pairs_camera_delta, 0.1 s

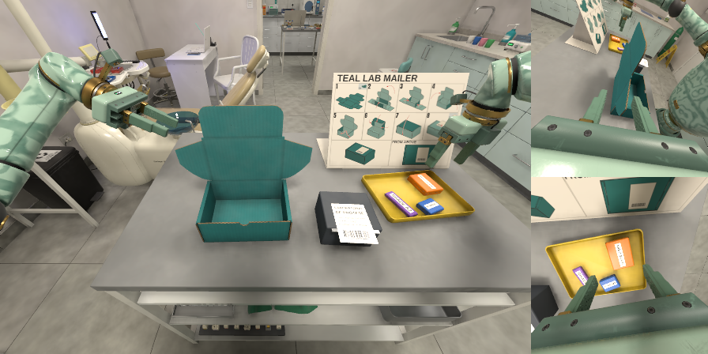R 488 -45 528, 0 74 67, 99 -11 12, 80. L -225 -116 447, 89 39 25, -3 57 -82, 44. Base. Head 0 43. Camera 1293, 0 -73 -68

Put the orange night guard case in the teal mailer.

R: position x=+0 y=+7 z=+8 | L: position x=+0 y=+0 z=+0 | base forward=+0 left=+0 turn_left=+0.0
